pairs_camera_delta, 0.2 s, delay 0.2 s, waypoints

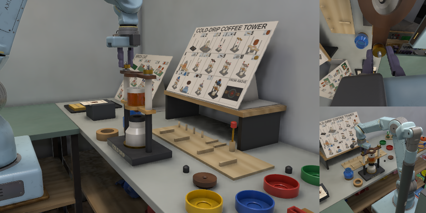R -104 -146 966, 0 98 21, -69 15 -70, 28. Camera 1146, 0 -98 -21

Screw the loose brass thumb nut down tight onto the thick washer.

position x=+4 y=+2 z=-10 rotation rx=+0.0 ry=+47.9 rz=+10.4 grip=-9
